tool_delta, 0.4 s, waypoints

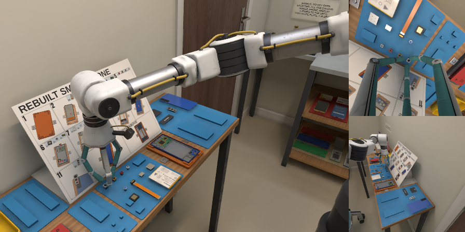R -191 582 560, 0 100 0, -57 0 -82, 19, tips 0 -16 199, 13 8 199, -14 8 200. Base. Camera 612, 1 54 84, 100 -1 0

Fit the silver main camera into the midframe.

R500500508500499500501t500500500i500500500m500500500 B500500500
